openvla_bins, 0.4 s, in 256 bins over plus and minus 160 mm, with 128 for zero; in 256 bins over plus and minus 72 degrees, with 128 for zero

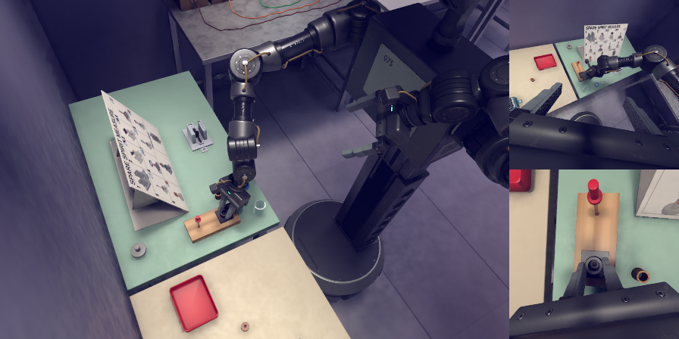R -102 144 1246, -33 73 60, -68 -63 38, 29. L 209 -86 786, -68 20 70, 18 -88 43, 110. Base. Camera 1162, 6 -57 -82

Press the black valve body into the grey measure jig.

128 121 117 128 128 128 1 128 128 128 128 128 128 255 128 128 128
